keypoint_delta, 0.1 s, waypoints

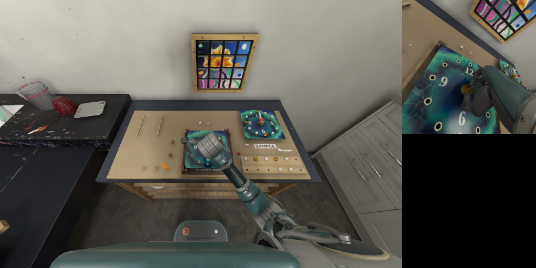R 38 598 348, 0 100 1, 21 -1 98, 12, tips 18 28 107, 18 65 108, 6 45 63, -10 43 56, -22 42 50. Base. Head 0 54. Camera 1455, 0 81 59, 100 0 0

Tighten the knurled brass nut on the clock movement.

R499502501502499495501499505t500497500i500502500m500500500r500500500l501500500 B500500500
